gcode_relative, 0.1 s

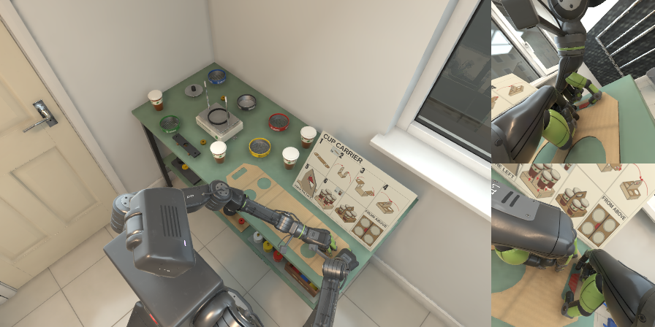R 523 -276 -3, 1 0 -100, 100 -3 1, 29, tips 16 16 107, 16 78 108, 6 43 74, -10 40 66, -21 39 60. L 526 -229 10, 22 -56 -80, -31 73 -60, 0, tips 21 -44 80, 17 -48 124, 7 -44 75, -10 -40 66, -22 -38 60. Base. Camera -13 -353 1266, 40 43 -81, 71 -70 -3

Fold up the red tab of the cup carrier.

T1 G91 G1 X0.0 Y0.0 Z0.0 A0.0 B0.0 C0.0 S28.8
